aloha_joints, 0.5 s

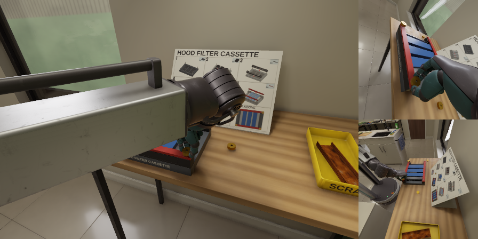R joints 50 86 232 37 -84 -88, 591 -468 83, -1 0 -100, 82 57 -1, 20, tips 13 30 121, 24 65 123, 6 64 122, -8 30 72, -17 30 63. Torso joints 710. Base. Camera 173 -515 425, 85 13 -50, 12 -99 -6
[0.868, 1.508, 0.232, 0.639, -1.461, -1.527, 0.21, 0.013, 0.030, 0.121, 0.024, 0.065, 0.123, 0.006, 0.064, 0.122, -0.008, 0.030, 0.072, -0.017, 0.030, 0.063, 0.710, 0.000, 0.000, 0.000]

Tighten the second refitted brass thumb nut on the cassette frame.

[0.782, 1.497, 0.132, 0.248, -0.888, -0.431, 0.05, 0.017, 0.041, 0.118, 0.023, 0.059, 0.122, 0.006, 0.060, 0.121, -0.008, 0.028, 0.066, -0.016, 0.030, 0.059, 0.710, 0.000, 0.000, 0.000]
